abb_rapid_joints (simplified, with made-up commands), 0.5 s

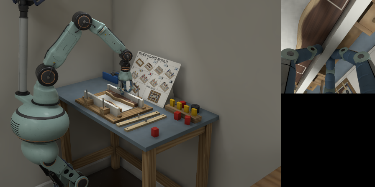R joints 19 25 106 4 44 -20, 431 -158 68, -3 1 -100, 100 -3 -3, 13, tips 0 -20 146, 7 10 142, -7 10 141. Torso joints 270. Base. Camera -924 -1851 931, 61 70 -37, 75 -66 0
MoveAbsJ [19.5,24.5,105.6,3.6,43.9,-20.4], v10, fine, tool0;
g_MoveTo 13.3;
Set_thumb [0.0,-20.2,145.5];
Set_index [7.0,9.6,141.6];
Set_middle [-7.0,9.6,141.4];
Set_torso [269.6];
Set_base [0.0,0.0,0.0];

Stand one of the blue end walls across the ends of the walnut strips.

MoveAbsJ [18.4,19.3,102.9,3.0,51.8,-18.5], v150, fine, tool0;
g_MoveTo 56.8;
Set_thumb [0.0,-37.2,146.5];
Set_index [31.5,18.6,146.4];
Set_middle [-30.8,18.9,146.1];
Set_base [0.0,-0.2,0.0];
